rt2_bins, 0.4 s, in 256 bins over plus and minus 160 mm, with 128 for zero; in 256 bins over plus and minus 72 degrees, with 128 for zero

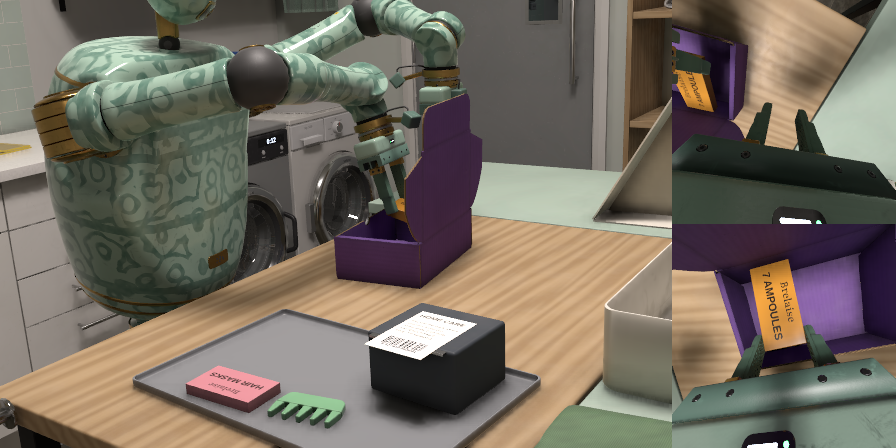R 471 122 95, 29 -1 -96, -1 -100 1, 54. L 491 290 159, 0 -1 -100, -1 100 -1, 34. Base. Camera 1077 -1191 459, -47 84 -26, 88 47 -6

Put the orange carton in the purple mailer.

0 130 129 94 128 135 128 140 128 128 128 128 128 128 177 128 128 128
